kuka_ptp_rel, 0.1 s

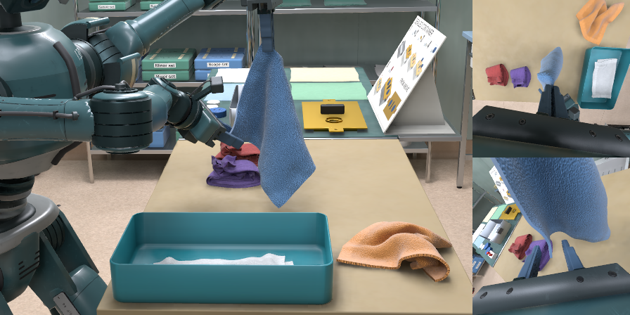R joints 91 -8 -97 106 -144 50 -85, 322 275 152, 34 77 -54, 75 -56 -34, 40. L joints 134 56 -101 99 117 -109 56, 402 287 340, 5 1 -100, 18 -98 0, 4. Torso joints 365. Base. Camera 912 -1008 576, -39 86 -32, 91 40 -3

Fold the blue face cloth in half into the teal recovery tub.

R: GRIP(26.9)
L: GRIP(0.5)
